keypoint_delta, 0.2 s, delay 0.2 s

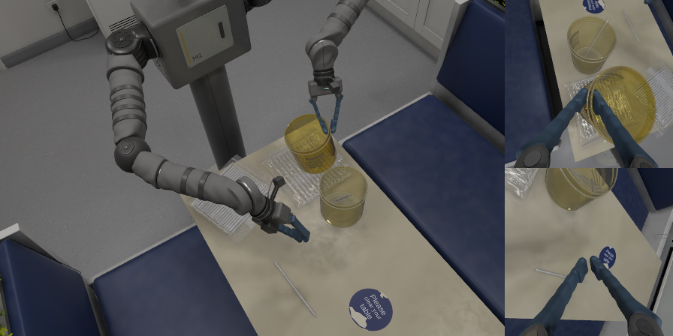R -6 1157 551, 56 82 -8, 79 -56 -26, 6. L 102 1132 908, 5 84 -54, -100 0 -9, 4. Camera 2092, -11 82 56, 99 13 0

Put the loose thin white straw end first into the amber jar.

R490530467502501507500499485 L500500500504499501495499500
